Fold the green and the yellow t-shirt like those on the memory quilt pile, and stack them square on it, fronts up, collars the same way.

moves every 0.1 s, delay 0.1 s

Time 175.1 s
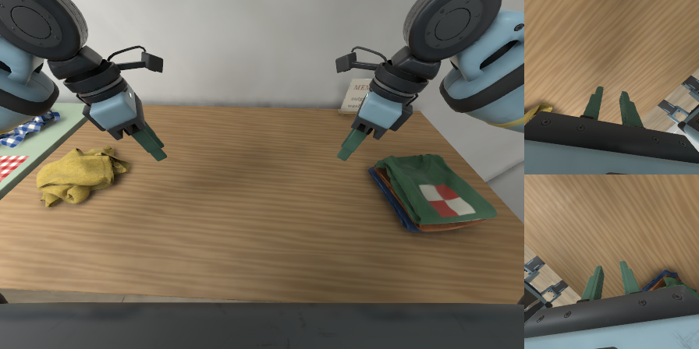C551 R542567317482598500550509586030e613540281 L445567318517598500549491413030e376543277 E500552

B502541498
B502541498
B502540498
B502541498
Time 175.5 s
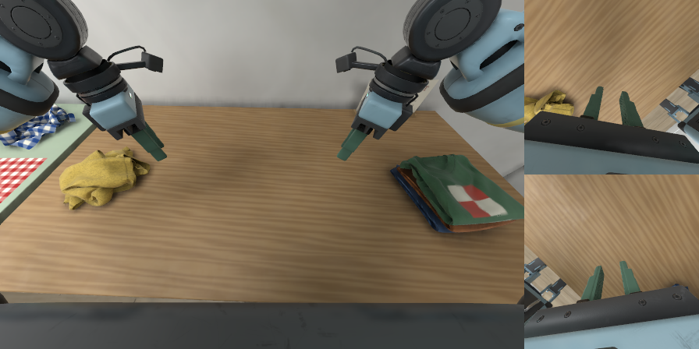C551 R542567317482598500550509586030e613540281 L445567318517598500549491413030e376544277 E500552

B502541498
B502540498
B502540498
B503539498
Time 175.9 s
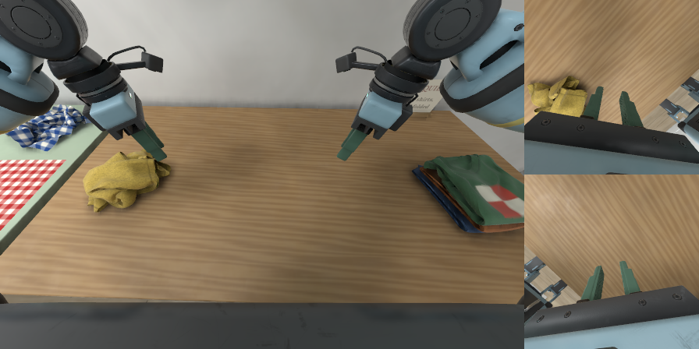C551 R542567317483598500550509586030e613540281 L445567318517598500549491413030e376543277 E500552

B503539498
B502538498
B502538498
B502537498
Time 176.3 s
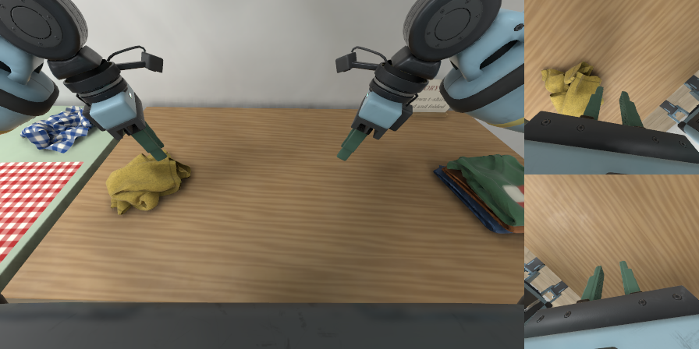C551 R542567317483598499550509586030e613540281 L445567318517598500549491413030e376543277 E500552

B502536499
B502536499
B502535498
B502534498
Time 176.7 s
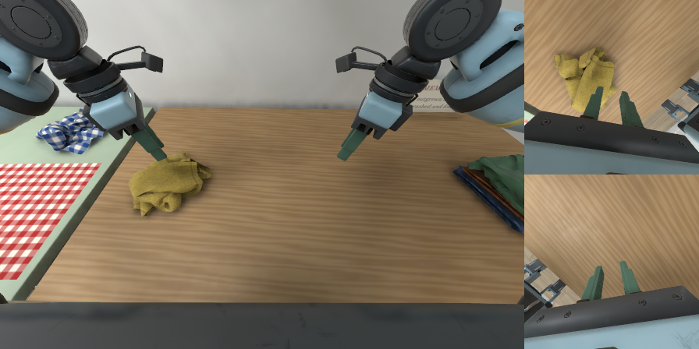C551 R542567317482598500550509586030e615540281 L445567318517598500549491413030e378543277 E500552

B502532498
B501531499
B501531499
B502530499
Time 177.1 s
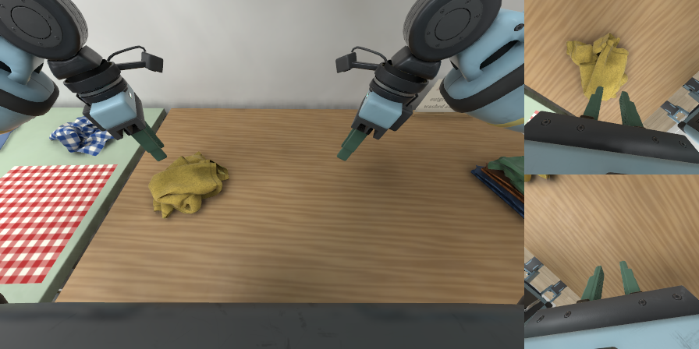C551 R542567317482598499550509586030e615540281 L445567318517598500549491413030e378543277 E500552

B502528498
B502527498
B501526499
B501524499
